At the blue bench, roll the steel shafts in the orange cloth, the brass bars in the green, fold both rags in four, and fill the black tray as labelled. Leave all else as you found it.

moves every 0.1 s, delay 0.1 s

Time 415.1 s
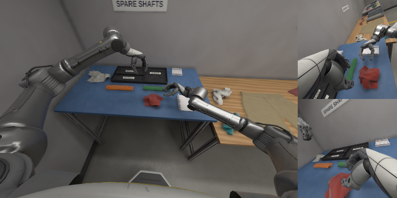C548 R530627380420560504499492600035t514525634i525576635m506577635r489577631e627600283 L484589387510599490421502439040t514477634i525421635m507421635r489421631e393564322 E505548

R496493481505498483500 L481514497496492498500e487508490
R492497481506498484500 L482516497496492497500e487510489
R488500480506499484500 L483517497496493496500e489514489
R485501481507499484500 L483518497496493496500e489515488
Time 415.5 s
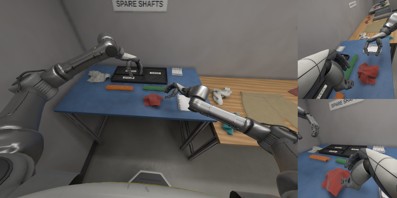C548 R529626372436576508495485599035t514525634i525576635m506577635r489577631e628600282 L477595386515598485428500431040t514477634i525421635m507421635r489421631e387568318 E505548

R484502481507498484500 L483518497497492496500e488514487
R484503481507498484500 L483519497496492496500e488512487
R484503481507499484500 L484519496496493495500
R484503481508499484500 L484518496497493495500
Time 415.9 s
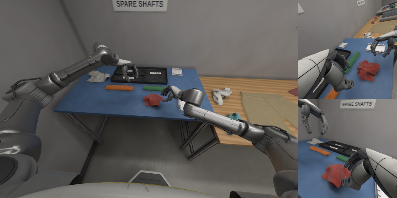C548 R524627365455588516489477597035t514525634i525576635m506577635r489577631e623603285 L471603386523596482436501424040t514477634i525421635m507421635r489421631e382573312 E505548

R484504481508498484500 L483518497497492496500
R484504481507498484500 L484518497496492496500
R484504481507499484500 L485519496496493496500
R487503483506499485500 L486517497497493496500
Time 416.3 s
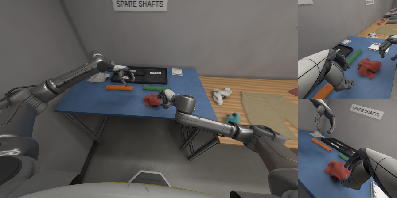C548 R519629358475593526481469593035t514525634i525576635m506577635r489577631e616607289 L464611384531593480444501417040t514477634i525421635m507421635r489421631e377578306 E505548

R489502485505499488500 L487514497498494497500
R492502489504499491500 L492509497498496498500
R495502492502499494500 L496506498499498499500
L499502499499499499500
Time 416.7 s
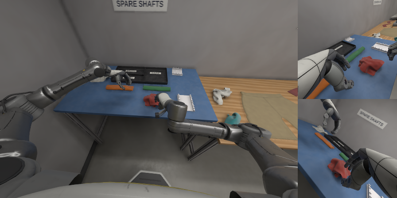C548 R515630353489594533475466591035t514525634i525576635m506577635r489577631e611609292 L460616384536591479450500413040t514477634i525421635m507421635r489421631e375580302 E505548

R500499498500500499500
R501499499
hold
hold
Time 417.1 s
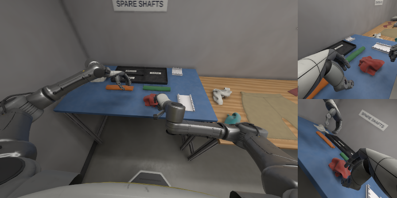C548 R515630353491594533474466591035t514525634i525576635m506577635r489577631e611609292 L459617384537590479451500413040t514477634i525421635m507421635r489421631e375580302 E505548

hold
R502499499
L502499499
R502500499
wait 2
